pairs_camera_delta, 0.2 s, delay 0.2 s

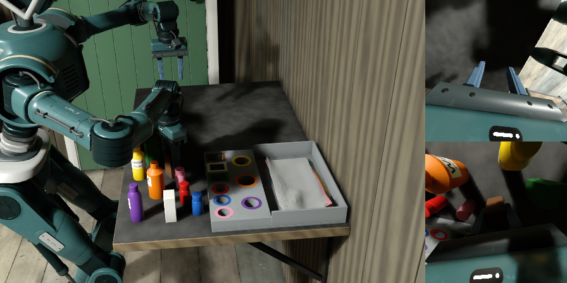R -116 51 1391, 3 87 50, -55 -41 73, 38. L -133 -210 1581, 3 87 50, -99 10 -11, 49. Base. Camera 1608, -3 -87 -50

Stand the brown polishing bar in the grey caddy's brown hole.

R: position x=+0 y=-6 z=-4 grip=-5 | L: position x=+0 y=+0 z=+0
